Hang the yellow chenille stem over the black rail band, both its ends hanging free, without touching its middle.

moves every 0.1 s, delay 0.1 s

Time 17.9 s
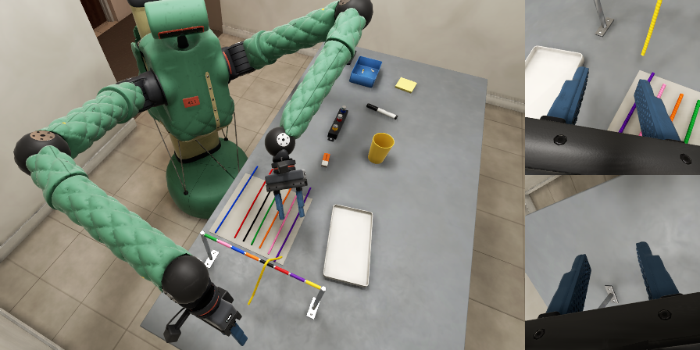C554 R483699283538587468425549545048e362649379 L520699359516555418407536506048e571626508

hold
hold
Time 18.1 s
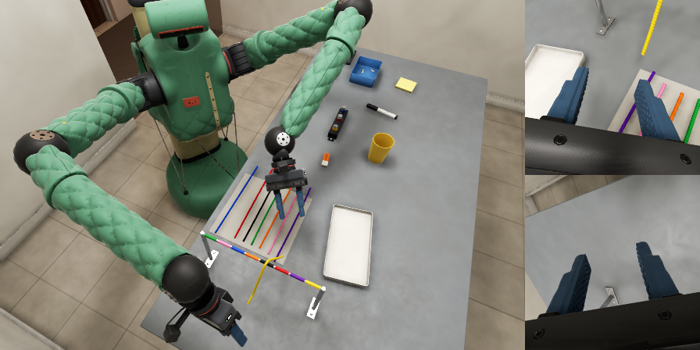C554 R483699282538587468425550544048e362649379 L520699359516556419407536506048e571626508

R500497502
hold
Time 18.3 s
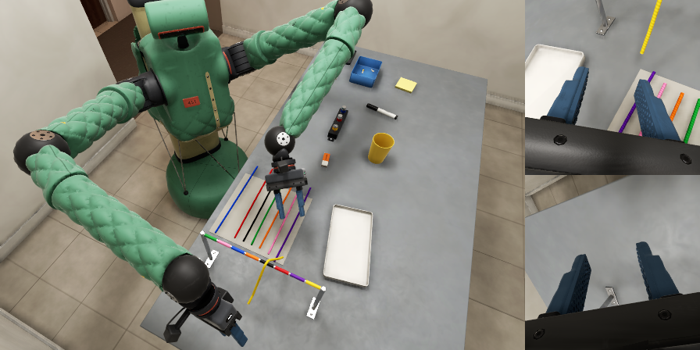C554 R483699282538587468425550544048e362649379 L520699359516556419407536506048e571626508

hold
hold
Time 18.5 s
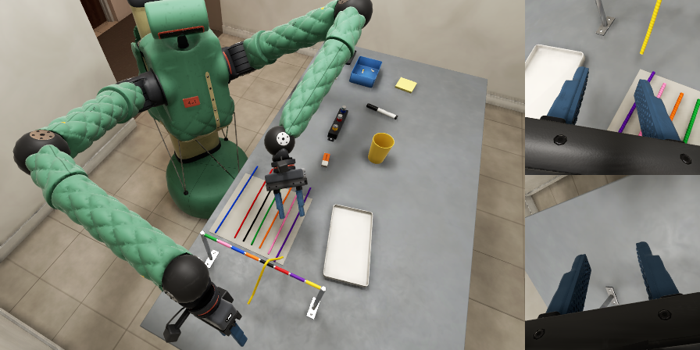C554 R483699282538587468425550544048e362649379 L520699359516556419407536506048e570626508

hold
hold
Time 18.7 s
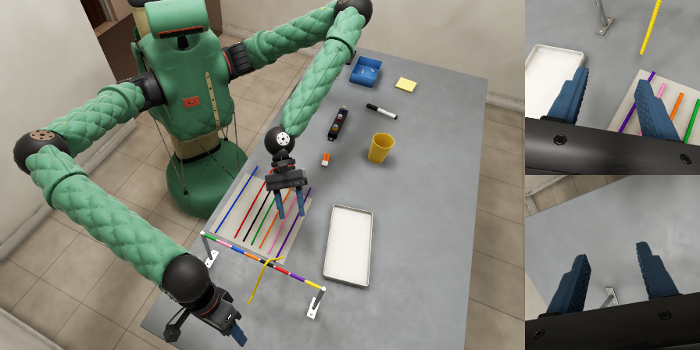C554 R483699282538587468425550544048e362649379 L520699359516556419407536506048e570626508

hold
hold
